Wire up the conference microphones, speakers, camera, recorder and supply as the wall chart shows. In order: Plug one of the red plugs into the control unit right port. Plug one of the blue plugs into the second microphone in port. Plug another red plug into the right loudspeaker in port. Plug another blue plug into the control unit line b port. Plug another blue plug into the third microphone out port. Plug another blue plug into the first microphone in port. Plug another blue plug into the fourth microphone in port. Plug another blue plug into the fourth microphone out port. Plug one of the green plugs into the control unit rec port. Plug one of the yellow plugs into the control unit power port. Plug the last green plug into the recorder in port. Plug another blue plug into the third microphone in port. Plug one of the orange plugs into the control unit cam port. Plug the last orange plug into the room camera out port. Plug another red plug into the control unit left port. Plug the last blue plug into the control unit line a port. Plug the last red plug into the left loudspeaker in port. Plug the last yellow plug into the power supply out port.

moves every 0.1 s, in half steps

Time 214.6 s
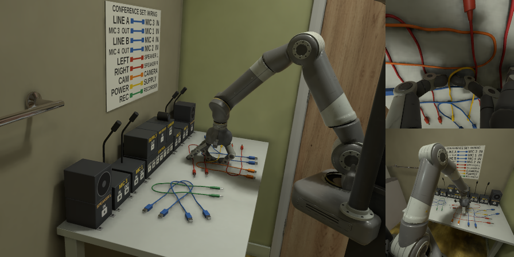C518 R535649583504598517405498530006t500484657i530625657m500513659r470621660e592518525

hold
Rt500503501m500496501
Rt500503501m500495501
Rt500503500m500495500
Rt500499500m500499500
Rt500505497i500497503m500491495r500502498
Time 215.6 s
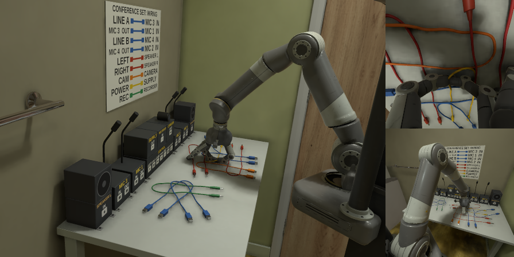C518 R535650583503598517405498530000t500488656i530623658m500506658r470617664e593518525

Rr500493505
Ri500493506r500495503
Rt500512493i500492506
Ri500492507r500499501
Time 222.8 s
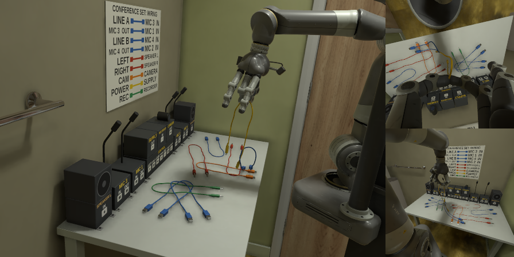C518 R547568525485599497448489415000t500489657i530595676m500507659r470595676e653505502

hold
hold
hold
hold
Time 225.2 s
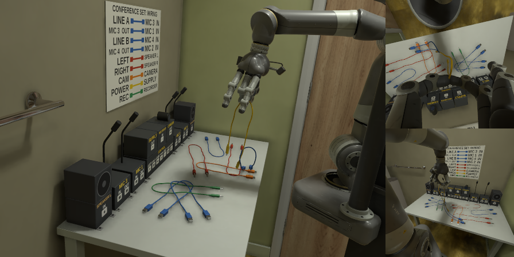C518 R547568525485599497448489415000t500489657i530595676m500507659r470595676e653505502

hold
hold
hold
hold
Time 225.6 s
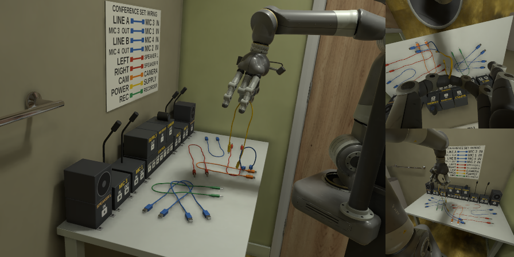C518 R547568525485599497448489415000t500489657i530595676m500507659r470595676e653505502

hold
hold
hold
hold
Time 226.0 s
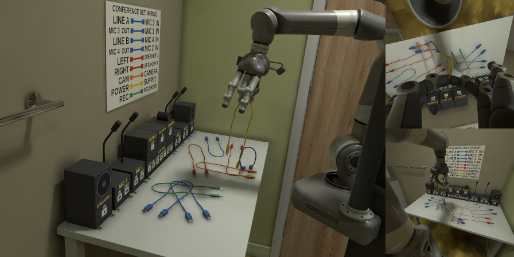C518 R547568525485599497448489415000t500489657i530595676m500507659r470595676e653505502

hold
hold
hold
hold
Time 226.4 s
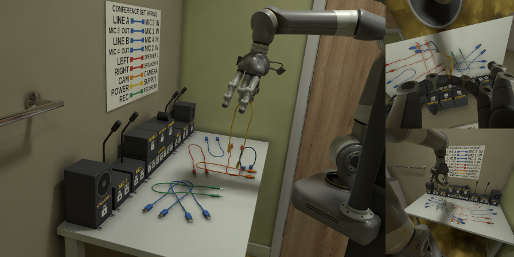C518 R547568525485599497448489415000t500489657i530595676m500507659r470595676e653505502

hold
hold
hold
hold
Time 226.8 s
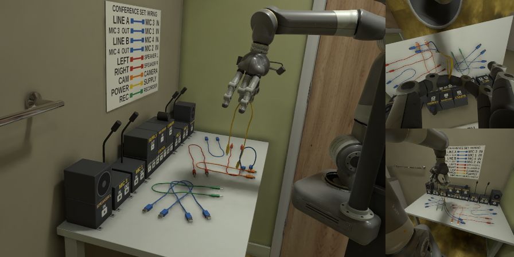C518 R547568525485599497448489415000t500489657i530595676m500507659r470595676e653505502

hold
hold
hold
hold
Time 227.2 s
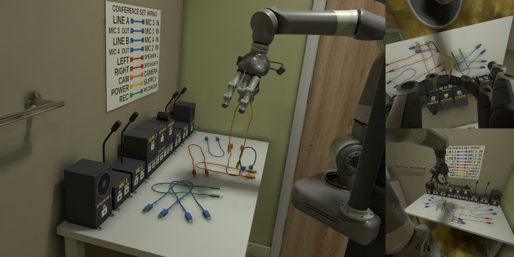C518 R547568525485599497448489415000t500489657i530595676m500507659r470595676e653505502

hold
hold
hold
hold
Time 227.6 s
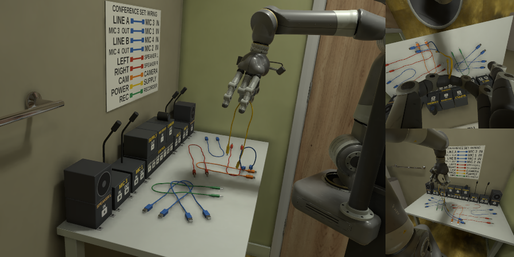C518 R547568525485599497448489415000t500489657i530595676m500507659r470595676e653505502

hold
hold
hold
hold
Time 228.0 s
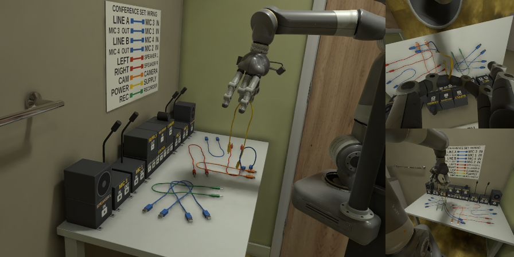C518 R547568525485599497448489415000t500489657i530595676m500507659r470595676e653505502

R500496498500498500500
R499492496
R494484487500496500500
R489474480502492500500
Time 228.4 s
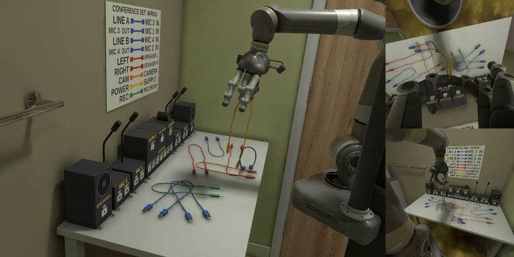C518 R547566524485599496450489414000t500489657i530595676m500507659r470595676e652505502

R486464472502490500500
R485460467502488502500
R485458467502488502500
R485456465502488500500
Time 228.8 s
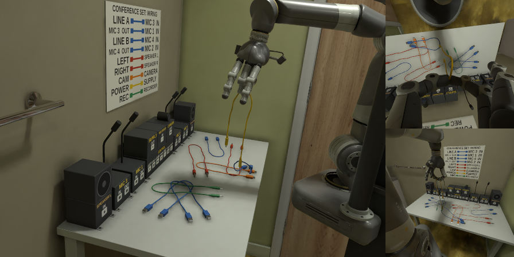C518 R543557517484599497458490410000t500489657i530595676m500507659r470595676e650504502

R484462469502490500500
R487472478502492502500
R494482487500494502500
R499490494
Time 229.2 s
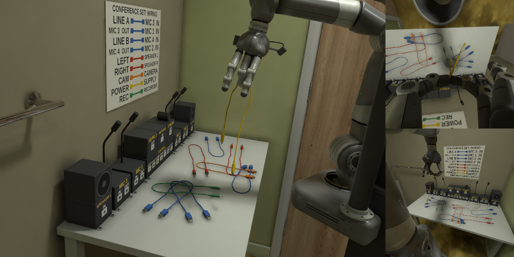C518 R541550512484599497464491407000t500489657i530595676m500507659r470595676e648504502

hold
Rt500511493i500499500m500480487r500499500
R500500500t500508495i500497501m500485491r500497501
Rt500505498m500490495
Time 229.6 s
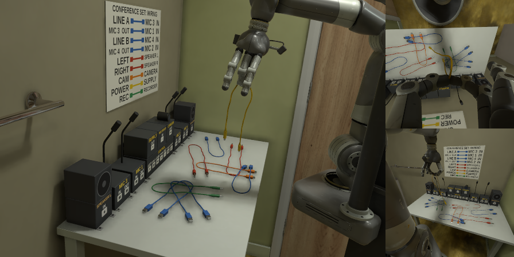C518 R541550512484599497464491407000t500489657i530594677m500507659r470594676e647504502

Ri500499500r500499501
Ri500501500r500501500
Rt500506497
hold
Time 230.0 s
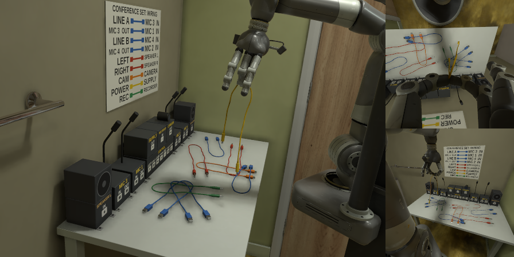C518 R541550512484599497464491407000t500488657i530594677m500507660r470593677e647504502

Ri500500499
hold
Ri500501499
hold
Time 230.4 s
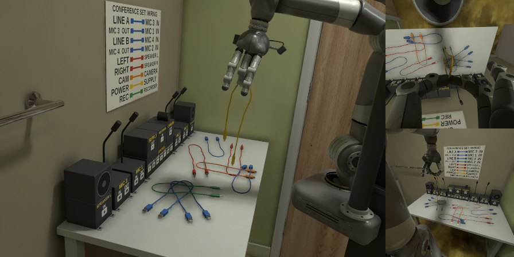C518 R541550512484599497464491407000t500488657i530593676m500507660r470593677e647504502

hold
hold
hold
hold
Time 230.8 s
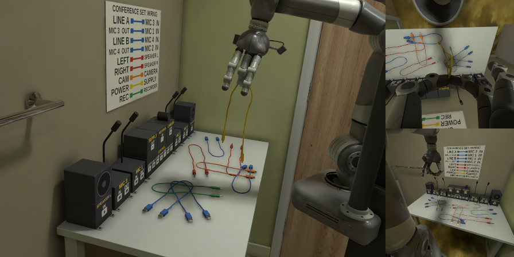C518 R541550512484599497464491407000t500488657i530595676m500507660r470593677e647504502

hold
hold
hold
hold
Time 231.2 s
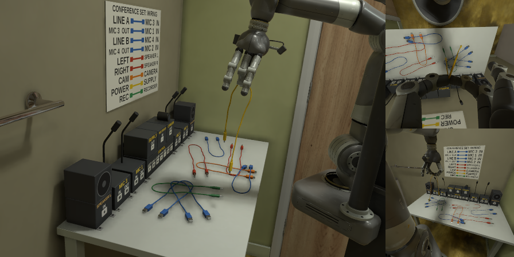C518 R541550512484599497464491407000t500488657i530595676m500507660r470593677e647504502

hold
hold
hold
hold
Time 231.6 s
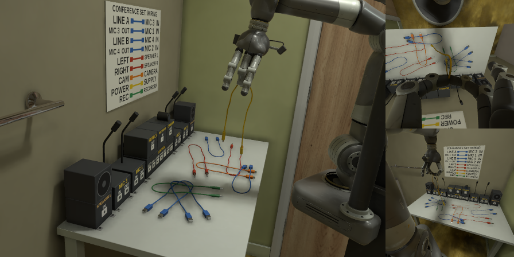C518 R541550512484599497464491407000t500488657i530595676m500507660r470593677e647504502

hold
hold
hold
hold
